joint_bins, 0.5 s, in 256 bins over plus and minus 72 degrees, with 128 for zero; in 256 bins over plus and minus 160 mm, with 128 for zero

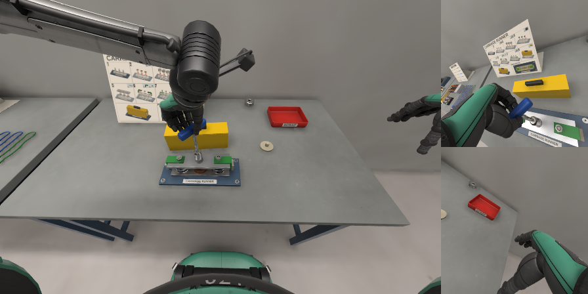R joints -5 62 41 116 64 -88 13, 428 -479 1021, 1 0 -100, 99 -14 1, 96, tips 15 -12 123, 21 106 124, 4 106 125, -13 107 122, -28 104 102. L joints 131 30 -110 122 83 -95 126, 430 83 1024, 0 -1 -100, -78 -63 0, 14, tips 17 -32 124, 20 -62 124, 4 -59 125, -12 -57 121, -27 -59 110. Torso joints 241. Base. Camera 139 1 1289, 65 2 -76, 2 -100 0

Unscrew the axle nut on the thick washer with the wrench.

128 128 128 128 128 128 128 255 128 128 128 128 128 128 128 128 128 128 128 128 128 128 128 129 127 130 125 132 125 130 0 128 128 128 128 128 128 128 128 128 128 128 128 128 128 128 128 128 128 128
